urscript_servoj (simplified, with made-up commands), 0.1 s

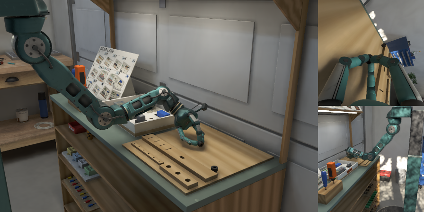R joints 4 32 74 -40 -71 136, 580 -230 884, -14 -90 -42, -89 -8 45, 8, tips 0 -14 151, 6 4 149, -13 8 152. Torso joints 615. Base. Camera -148 -1057 1389, 52 79 -32, 83 -56 -1
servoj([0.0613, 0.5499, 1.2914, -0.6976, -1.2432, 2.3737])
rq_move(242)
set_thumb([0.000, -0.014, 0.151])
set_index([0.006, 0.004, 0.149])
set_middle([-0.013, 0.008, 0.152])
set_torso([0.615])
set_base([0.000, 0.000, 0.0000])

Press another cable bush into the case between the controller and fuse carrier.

servoj([0.0501, 0.5481, 1.2596, -0.7430, -1.2224, 2.3975])
rq_move(255)
set_thumb([-0.001, -0.003, 0.146])
set_index([-0.001, -0.001, 0.144])
set_middle([0.003, -0.004, 0.141])
set_base([0.000, 0.000, -0.0004])
